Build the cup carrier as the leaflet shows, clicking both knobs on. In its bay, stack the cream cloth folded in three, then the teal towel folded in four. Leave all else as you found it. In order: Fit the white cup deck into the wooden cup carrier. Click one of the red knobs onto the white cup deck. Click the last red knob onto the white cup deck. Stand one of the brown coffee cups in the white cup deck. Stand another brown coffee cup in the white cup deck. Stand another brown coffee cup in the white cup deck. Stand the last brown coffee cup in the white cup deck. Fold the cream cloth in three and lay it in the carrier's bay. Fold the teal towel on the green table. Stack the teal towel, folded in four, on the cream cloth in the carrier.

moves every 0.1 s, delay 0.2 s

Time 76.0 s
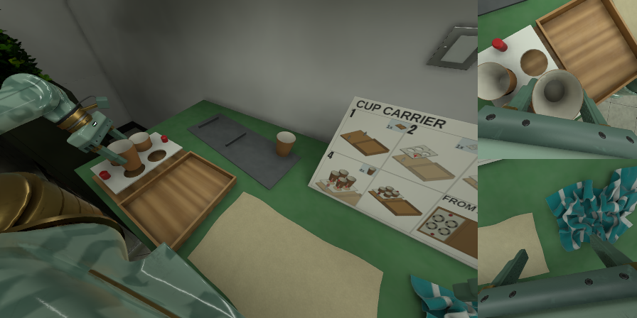C546 R597581248500600499583500444110e625546185 L411590342543590508517501401069e370543267 E534546

L499505500
L498511500
L498520500e501511500
L498528500
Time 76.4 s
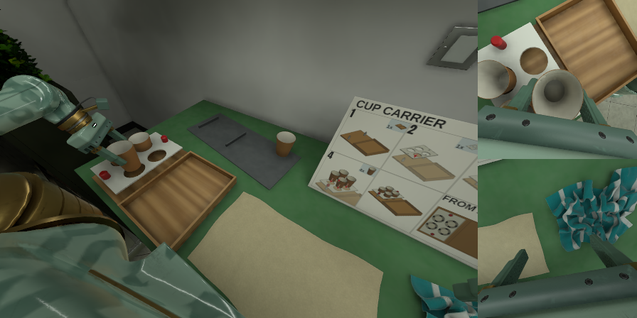C546 R597581248500600499583500444110e625546185 L410591342542590508517500401069e370543267 E534546

L499529500
L499525500500499500500
L499518500
L499511500
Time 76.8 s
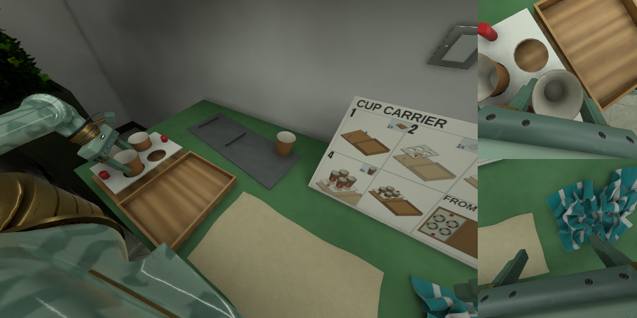C546 R597581248500600499583500444110e625546184 L410602342543590507517500401069e370547267 E534546

L500505499
hold
hold
hold
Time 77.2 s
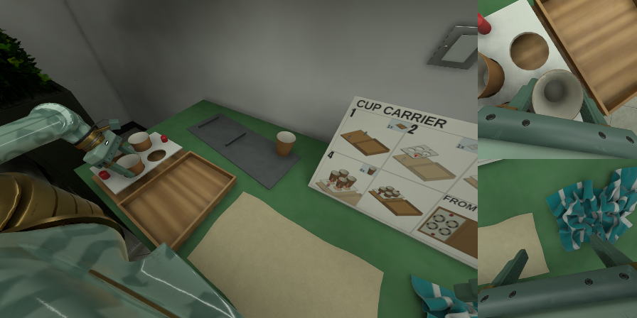C546 R597581248500600499583500444110e625546185 L410606342543590508518500402069e370548267 E534546

L500500500500500500505
hold
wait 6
L500499500500500500512
L500497500
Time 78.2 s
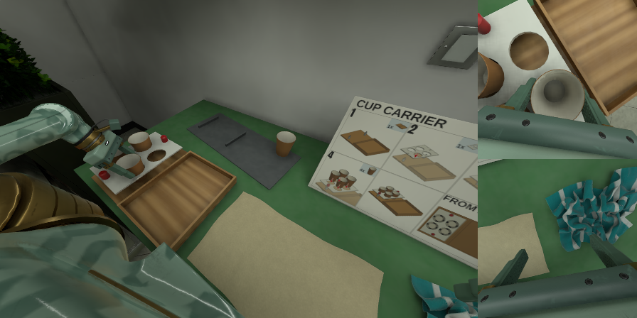C546 R597581248500600499583500444110e625546185 L410606342542590508518500402074e370548267 E534546

L499493500500500500504
L500483499
L502474500e499494500
L514471503500499501500e500492508
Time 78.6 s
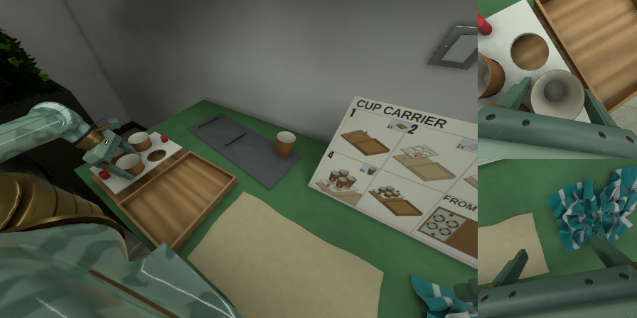C546 R597581248500600499583500444110e625546185 L410605342542590508518500402090e370548267 E534546

L529474507500498502500e501490517
L547483512499497503500e503490529
L560490516499496503500e506491540
L566496517499495503500e511491550
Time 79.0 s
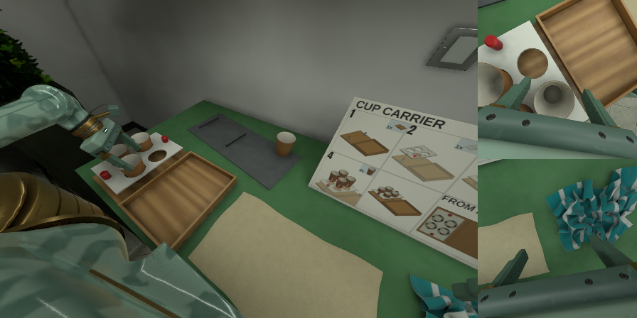C546 R597582248500600499583500444110e625546185 L415595344541591509519501402090e370545270 E534546

L567498517499495503500e518492557
L567499517499495504500
L568500517499495504500
L569500517499495503500
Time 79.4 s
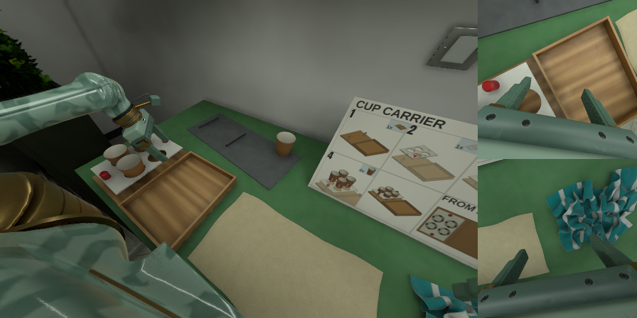C546 R597582248500600499583500444110e625546185 L441592351535593509525500403090e375541290 E534546

L568500517499495503500
L567500517499495504500
L567500517499495504500e559495549
L568500517499495503500
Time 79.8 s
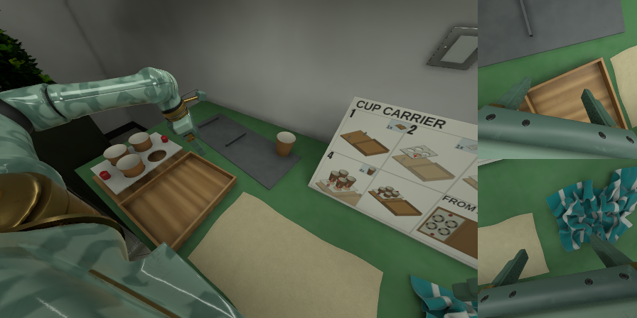C546 R597582248500600499583500444110e625546185 L470592358529595510532500405090e391539316 E534546

L567499518499495503503
L567500517499495504500
L568500517499495504500
L568500517499495503500
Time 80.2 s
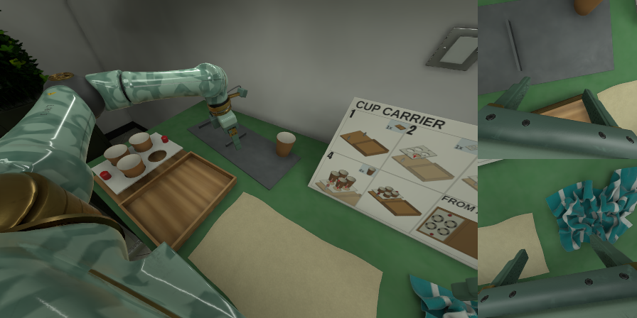C546 R597582248500600499583500444110e625546185 L498593365523597509539500408093e417538335 E534546

L566500518499495503500
L564501517499495503500
L560502516500496503500
L546502512500497502500
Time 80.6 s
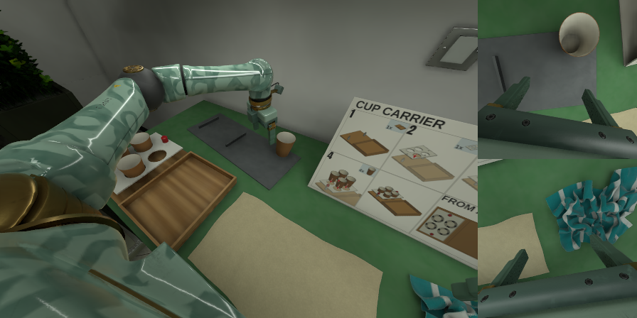C546 R597582248500600499583500444110e625546185 L526593372517598508545499411093e449537341 E534546

L529501509500498501500
L513500506
L503499503501499500500
hold
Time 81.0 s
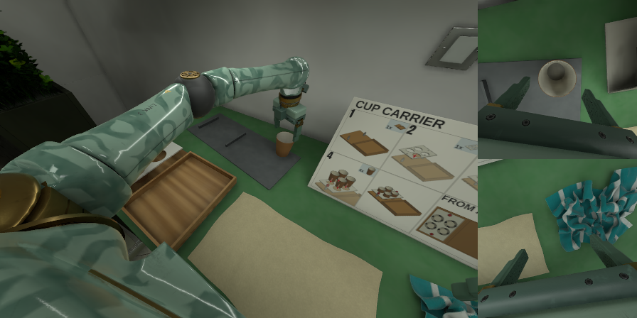C546 R597582248500600499583500444110e625546185 L546594376513599507549500413093e476539335 E534546

hold
hold
hold
L500505501
L500512501
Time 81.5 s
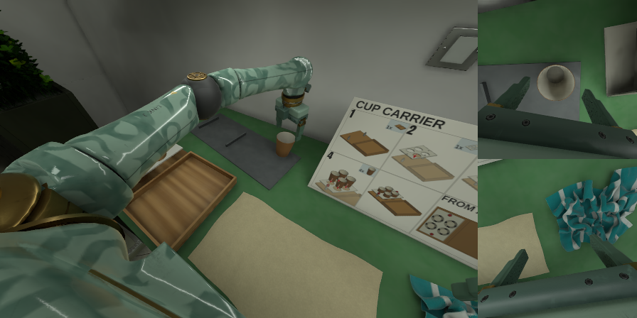C546 R597582248500600499583500444110e625546185 L547594377513599508550500414093e478539335 E534546

L500521500
L500525501500500500495
L500525501
L500521500501500500491e502508500
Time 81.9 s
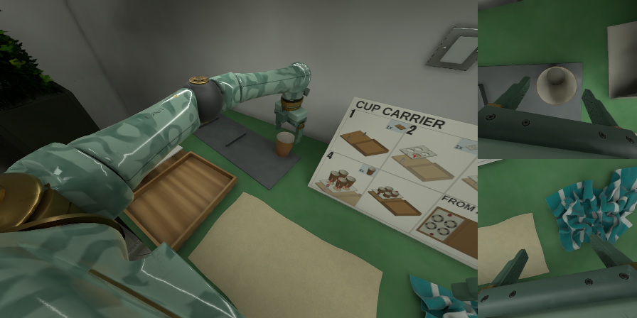C546 R597582248500600499583500444110e625546185 L547599377512599508550500413093e479541334 E534546

L500515500
L499509500
hold
hold
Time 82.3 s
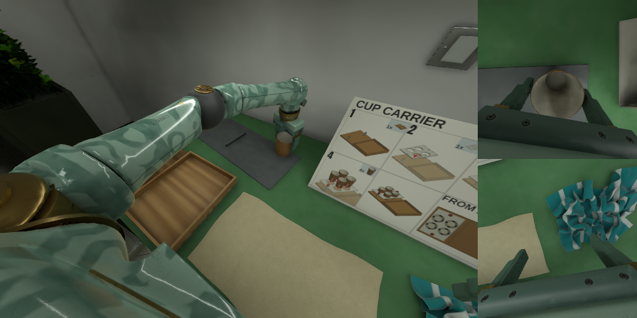C546 R597582248500600499583500444110e625546185 L547608378512599508550501413082e480545334 E534546

hold
L500499499500500500497
L500499499500500500496
hold
